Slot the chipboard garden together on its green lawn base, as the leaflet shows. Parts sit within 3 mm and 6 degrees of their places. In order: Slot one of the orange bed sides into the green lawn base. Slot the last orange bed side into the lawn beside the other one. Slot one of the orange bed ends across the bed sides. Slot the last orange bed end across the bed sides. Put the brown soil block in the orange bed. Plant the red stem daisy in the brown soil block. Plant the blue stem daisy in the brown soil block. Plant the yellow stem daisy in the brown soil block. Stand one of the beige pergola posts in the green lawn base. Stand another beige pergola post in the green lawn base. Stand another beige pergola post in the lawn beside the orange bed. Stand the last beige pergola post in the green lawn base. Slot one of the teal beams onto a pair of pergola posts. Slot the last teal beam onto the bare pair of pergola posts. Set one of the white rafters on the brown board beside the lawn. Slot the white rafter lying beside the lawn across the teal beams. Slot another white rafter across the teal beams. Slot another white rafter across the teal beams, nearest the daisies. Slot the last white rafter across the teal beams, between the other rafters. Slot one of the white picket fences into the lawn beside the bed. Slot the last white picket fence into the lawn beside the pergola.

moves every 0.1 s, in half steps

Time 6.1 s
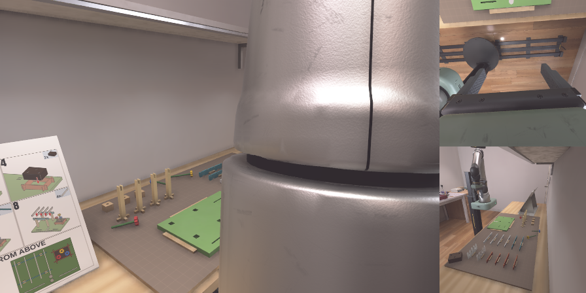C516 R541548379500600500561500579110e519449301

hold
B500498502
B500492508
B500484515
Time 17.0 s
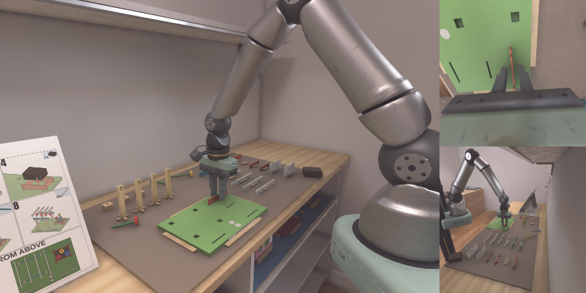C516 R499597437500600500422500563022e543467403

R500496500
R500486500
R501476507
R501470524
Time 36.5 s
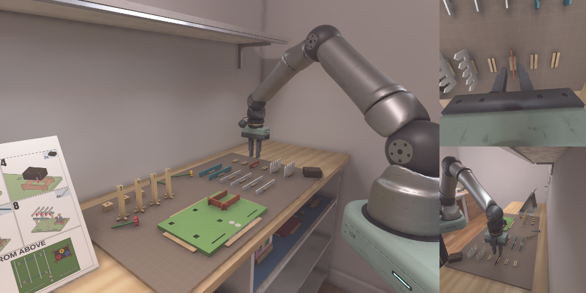C516 R538591520500600499422500562022e574484453

hold
hold
hold
R500518500
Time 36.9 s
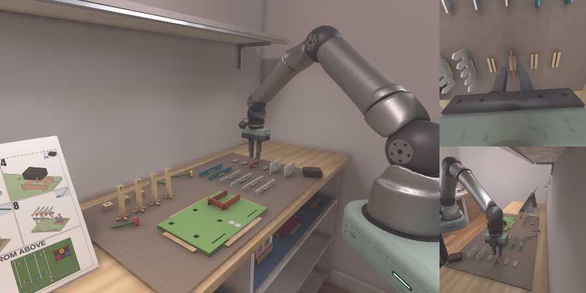C516 R538592520500600500422500563022e574484453

R500534500
R500536500
R499526498
R500516500
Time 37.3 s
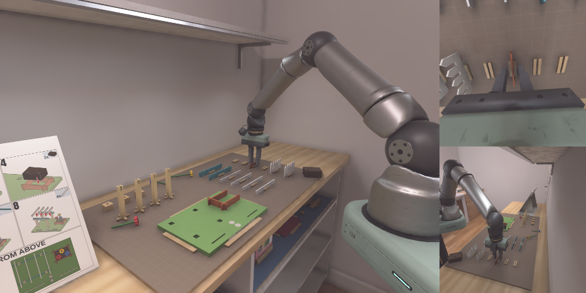C516 R538599520500600500422500563022e573488455

R500506500500500500478
R500500500
hold
hold
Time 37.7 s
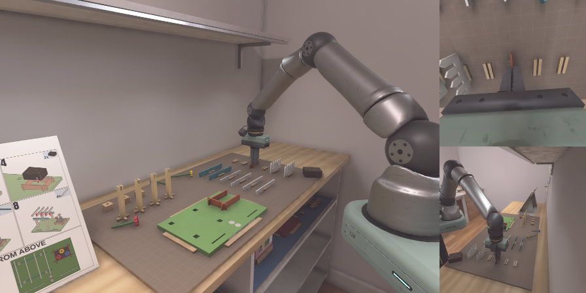C516 R538599520500600499422500563002e573488456

R500496500
R500486500
R500472500
R499458498
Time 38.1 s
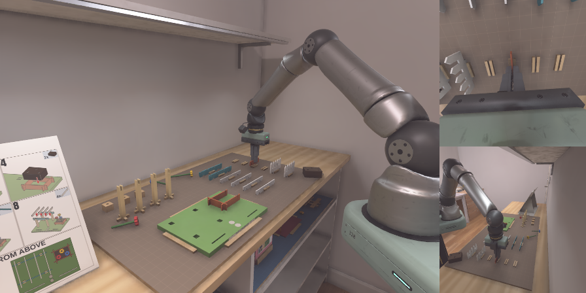C516 R538595520500600500422500563002e573487455

R498452494500502500500
R491460472500516500500
R482472445500530500500
R473480424500540500500
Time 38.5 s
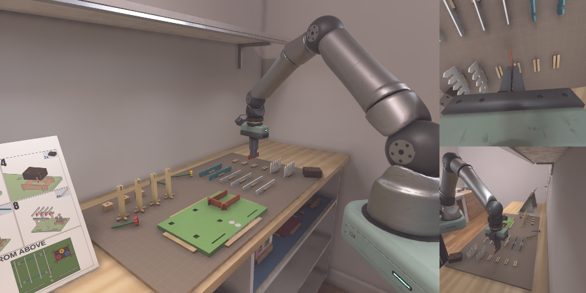C516 R535587512499600500433500574002e573479448

R470484414500548500500
R468488411499552498500
R468490408499552498500
R468492408500552500500
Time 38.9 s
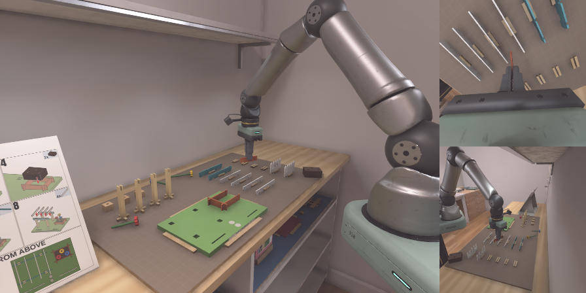C516 R528584492500600500467500594002e568470435

R468494408500552500500
R468496411500552500500
R468496411500552500500
R468496408497550500500
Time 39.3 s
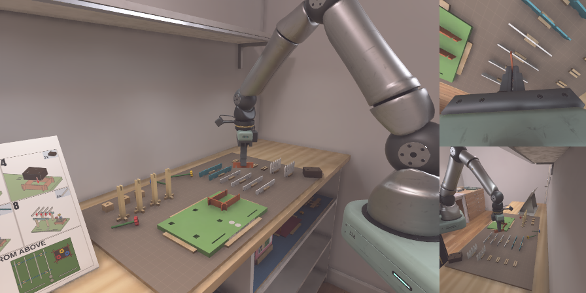C516 R521583472500600501506499600002e563464422

R468500408497550500500
R469502410500552500500
R468502411500552500500
R469506412500548500500
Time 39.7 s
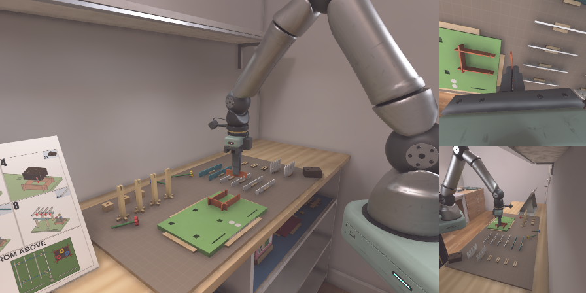C516 R514584452500600500543500590002e560460410

R472510423500544500500
R480516442498534501500
R487522461498522501500
R494524482500512500500
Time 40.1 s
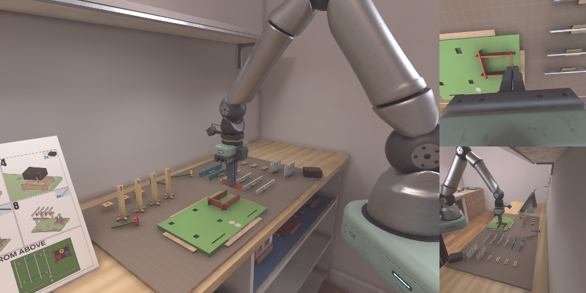C516 R510588440500600500562500578002e556460403

R498522494
R500514500
hold
hold
hold
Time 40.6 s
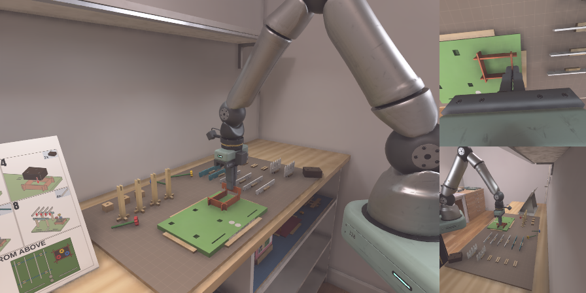C516 R510590440500600500563500578002e554462403

R500504500494500492500
R498510501489500486500
R498516501
R500518500
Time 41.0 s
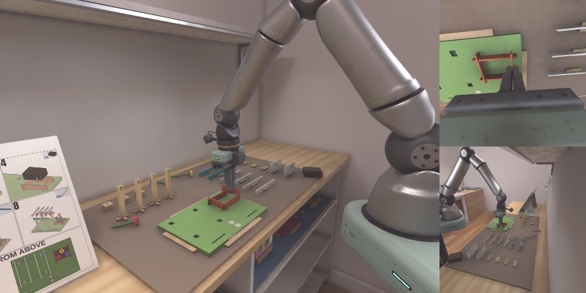C516 R509592440506600495563500578002e550464405

R502520499
R500522500
R500516500502500503500
R500516500505500506500
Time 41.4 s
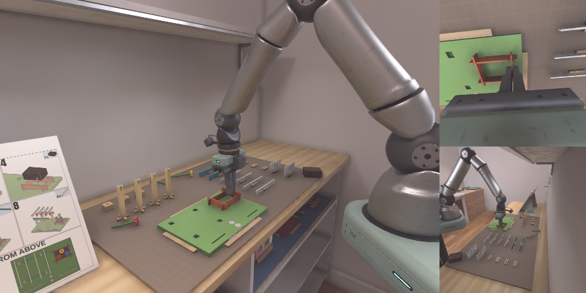C516 R510595440505600496563500578003e549465406

R498516501506500508500
R500518500506500508500
R500514500
hold
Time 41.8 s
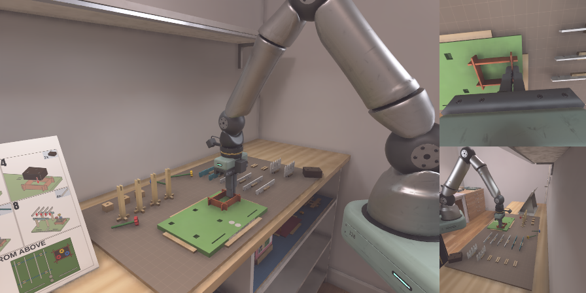C516 R510597440500600500563500578002e550465406

hold
hold
R500500500
hold
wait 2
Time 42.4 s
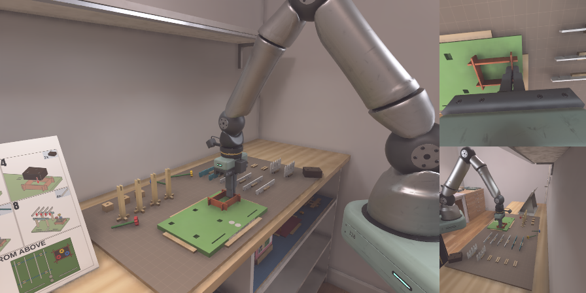C516 R510597440500600500563500578002e550465406

R500500500500500500520
hold
hold
hold
hold
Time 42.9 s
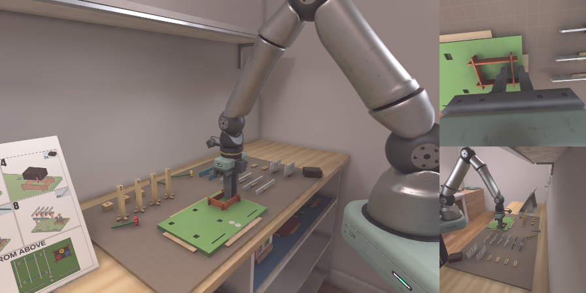C516 R510597440500600500563500578022e550465406

R500492500
R503480500
R517470509500504500500
R536466523500512500500
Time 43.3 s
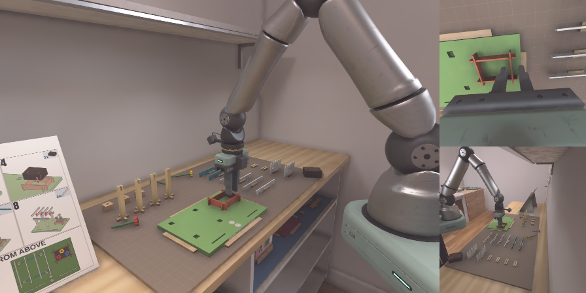C516 R511593441500600500564500577022e553463404

R559468540500520500500
R578472553500526500540
R587476559500530500540
R591482561500532500540
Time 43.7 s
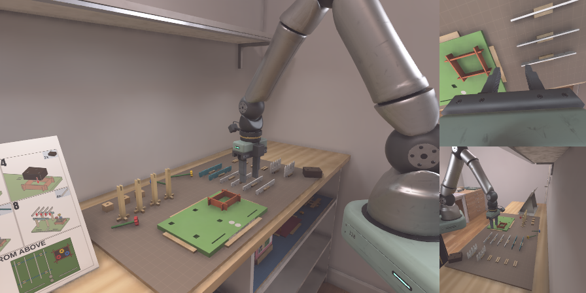C516 R527586452500600500577500564062e562458406

R592486562500532500520
R592488562500532500500
R592492562500532500500
R591494563500532500500
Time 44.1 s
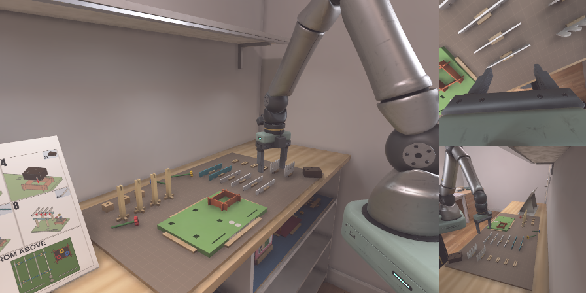C516 R547584465499600500590501543082e570456411

R591494563500532497500
R592496562500530497500
R592500562500530500500
R592502562500532500500
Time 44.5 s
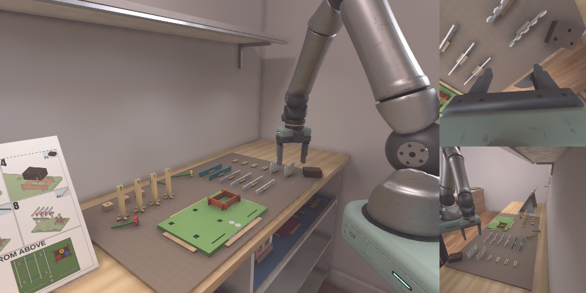C516 R568583479500600500598500520082e574457419

R590504562500532500500
R587510559502530499500
R576516552502526499500
R561520541500520500500
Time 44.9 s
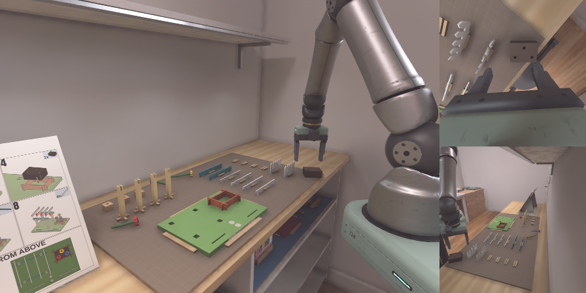C516 R587585492500600500600500498082e578462429

R537520524500512500500
R516520510
R504514502502502499500
hold
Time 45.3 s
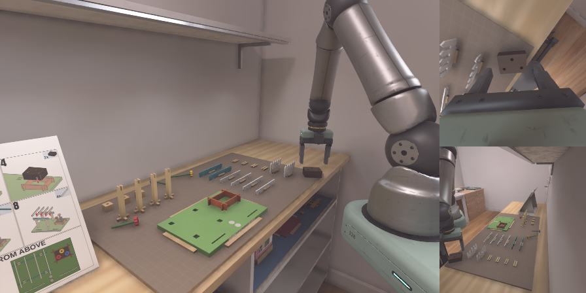C516 R592589495500600500600500492082e579465434

hold
hold
R498516501
R498532504
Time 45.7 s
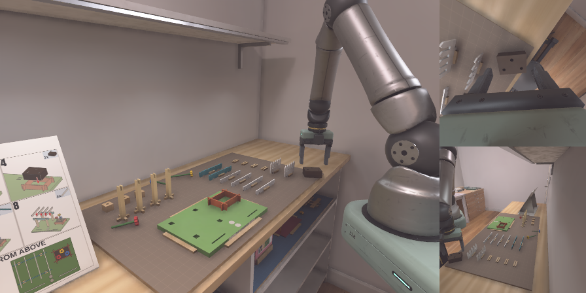C516 R592590495500600500600500492082e578465435

R498536504
R498528501
R500514500
R500504500500500500460
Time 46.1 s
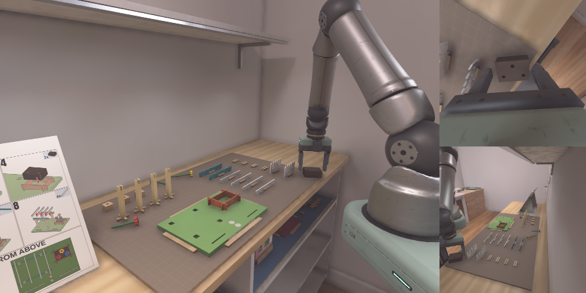C516 R592596496500600500600500492082e578469439

R500500500500500500460
R500500500500500500460
R500500500500500500490
R500498500500500500490
R500484500500500500490
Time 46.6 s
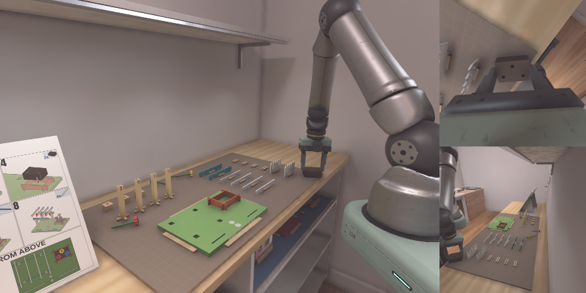C516 R592596496500600500600500492063e578469439

R500466500
R500446500
R498434497
R478442485498494501500
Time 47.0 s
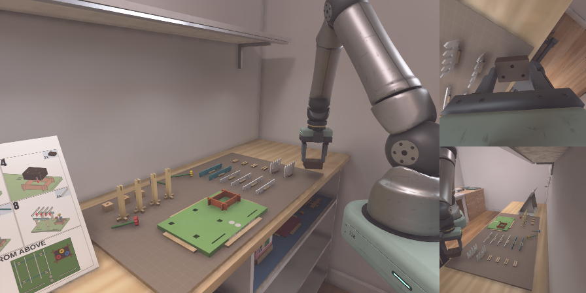C516 R591586496500600500600500492063e579463432

R455458469497486500500
R430472450496478498500
R412478437496472498500
R404484430496468501500
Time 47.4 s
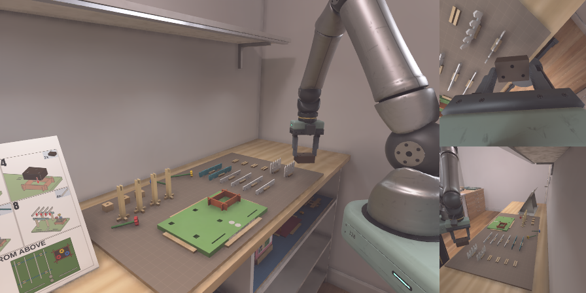C516 R577578486501600498600499507063e577458421

R401490430496468501500
R400492431496468501500
R401494430494468499500
R401498430493468501500
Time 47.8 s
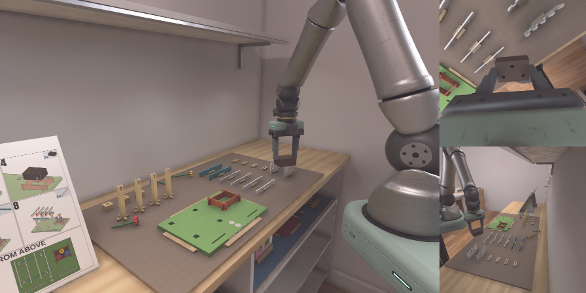C516 R555576470502600495595500531063e574455411

R401500430494468502500
R401500430495470504500
R401502430494470502500
R403506432494468502500
